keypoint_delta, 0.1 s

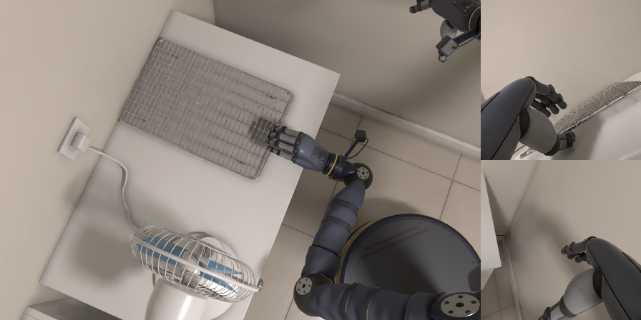R 383 891 454, 0 100 0, -38 0 92, 96, tips 15 -12 123, 21 106 124, 4 106 125, -13 107 122, -28 104 102. L 95 1173 307, -78 52 36, 47 86 -21, 37, tips 15 -21 125, 21 -73 126, 4 -73 126, -13 -74 122, -27 -76 109. Camera 1207, 0 98 21, 100 0 0

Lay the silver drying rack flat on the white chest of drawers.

R500500500 L490501505501504499497496501t500501500i500500500r500500500l500500500
